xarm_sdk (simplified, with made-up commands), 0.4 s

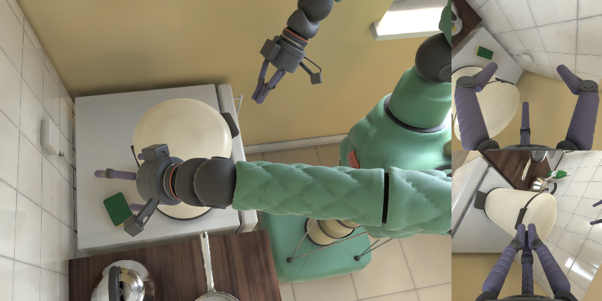R 472 -177 443, 50 50 -71, 8 78 61, 6. L 795 16 523, 67 -34 -66, 70 -3 72, 102. Camera 698 272 1236, -14 -37 -92, -98 17 8
right.set_servo_cartesian([471.9, -176.5, 443.2, 139.0, 20.7, 156.9])
right.set_gripper_position(53)
left.set_servo_cartesian([795.1, 16.0, 523.0, 132.7, 12.8, 74.3])
left.set_gripper_position(850)

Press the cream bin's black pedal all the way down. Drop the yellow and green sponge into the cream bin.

right.set_servo_cartesian([471.9, -176.4, 443.3, 139.0, 20.7, 156.9])
right.set_gripper_position(68)
left.set_servo_cartesian([844.4, -1.0, 497.4, 125.0, 4.7, 54.5])
